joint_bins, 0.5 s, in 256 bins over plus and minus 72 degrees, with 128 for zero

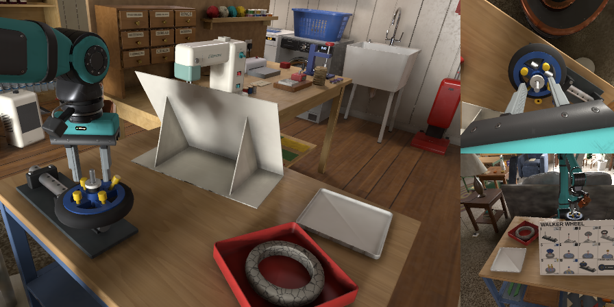R joints -38 -18 120 0 78 -30, 382 248 146, 0 0 -100, -92 38 0, 44. Camera 337 -352 488, 45 77 -45, 88 -47 7

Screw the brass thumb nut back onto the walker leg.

130 134 123 128 127 145 125
